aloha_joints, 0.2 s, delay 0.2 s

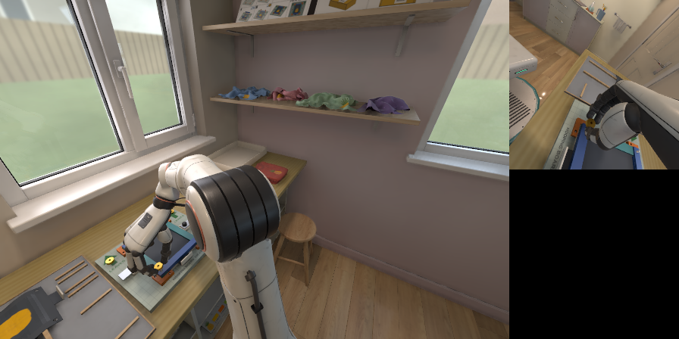R joints 9 12 104 6 96 -148, 509 51 884, -1 0 -100, -16 99 0, 16, tips 20 47 176, 33 85 178, 9 84 177, -15 61 79, -32 60 72. Torso joints 359. Base. Camera 8 95 1452, 64 -59 -49, -68 -73 0
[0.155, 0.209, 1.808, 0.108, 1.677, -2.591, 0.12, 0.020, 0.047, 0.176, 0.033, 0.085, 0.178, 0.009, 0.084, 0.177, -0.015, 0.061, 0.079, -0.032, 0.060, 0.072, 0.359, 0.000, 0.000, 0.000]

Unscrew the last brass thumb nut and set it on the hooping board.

[0.153, 0.088, 1.958, 0.285, 1.431, -2.295, 0.01, 0.022, 0.061, 0.172, 0.032, 0.075, 0.175, 0.009, 0.080, 0.175, -0.015, 0.062, 0.079, -0.031, 0.059, 0.072, 0.359, 0.000, 0.000, 0.000]
